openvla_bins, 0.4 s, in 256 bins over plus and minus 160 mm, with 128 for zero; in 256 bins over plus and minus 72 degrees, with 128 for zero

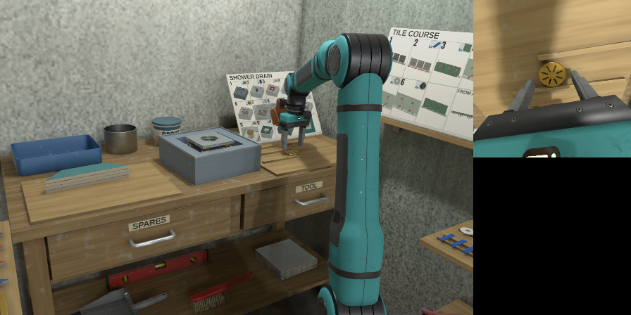R 210 -49 1556, -4 94 34, -82 16 -55, 72. Camera 517, 3 -94 -34

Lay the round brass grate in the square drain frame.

127 139 132 128 128 128 168
